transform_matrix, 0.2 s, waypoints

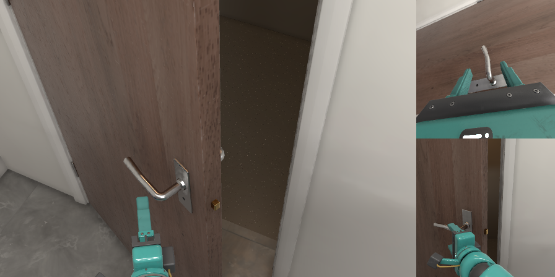R 796 155 1023, 98 -19 -5, 3 -9 100, 64. Camera 300 185 1881, 57 -18 -80, -34 -94 -3
matrix: 0.191 0.034 0.981 0.796 0.978 -0.088 -0.188 0.155 0.080 0.996 -0.050 1.023; gripper: 0.064

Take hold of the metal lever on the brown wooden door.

matrix: 0.191 0.034 0.981 0.807 0.978 -0.087 -0.188 0.152 0.079 0.996 -0.049 1.024
